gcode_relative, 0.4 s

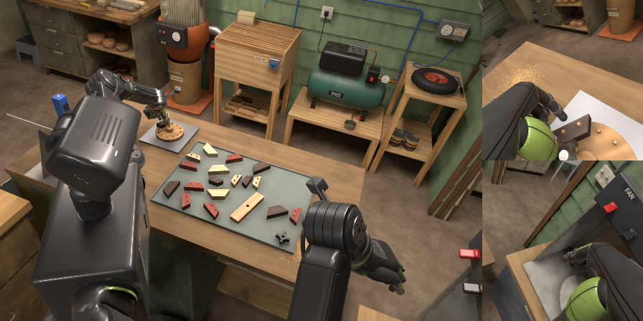R 490 -197 430, 0 0 -100, 100 0 0, 96, tips 15 -12 123, 21 106 124, 4 106 125, -13 107 122, -28 104 102. L 129 838 64, 22 11 -97, 51 -86 2, 18, tips 17 -24 124, 16 -69 125, 6 -45 63, -10 -43 56, -22 -42 51. Base. Camera 185 -458 991, 18 72 -67, 98 -19 7

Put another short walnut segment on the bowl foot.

T1 G91 G1 X-0.3 Y-0.3 Z0.1
T2 G91 G1 X1.8 Y-2.0 Z81.2 A0.1 B0.0 C-0.5 S16.1
T2 M100 (thumb) -2.3 -2.4 0.0
T2 M100 (index) -1.3 1.1 0.0
T2 M100 (middle) 0.0 1.5 12.0
T2 M100 (ring) 0.4 2.9 10.9
T2 M100 (little) 0.2 1.5 8.6
